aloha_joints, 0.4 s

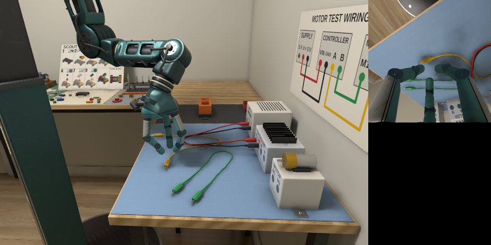R joints 69 7 83 -34 -104 -55, 139 -338 58, 3 -17 -98, 96 -26 8, 26, tips 0 -22 153, 19 11 152, -18 11 152. Torso joints 826. Base. Camera -211 -781 364, 63 68 -39, 72 -69 -3
[1.210, 0.123, 1.453, -0.595, -1.822, -0.960, 0.18, 0.000, -0.022, 0.153, 0.019, 0.011, 0.152, -0.018, 0.011, 0.152, 0.826, 0.000, 0.000, 0.000]

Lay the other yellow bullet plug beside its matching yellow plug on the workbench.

[1.213, 0.120, 1.465, -0.579, -1.837, -0.935, 0.18, 0.000, -0.022, 0.153, 0.018, 0.010, 0.152, -0.018, 0.010, 0.152, 0.826, 0.000, 0.000, 0.000]
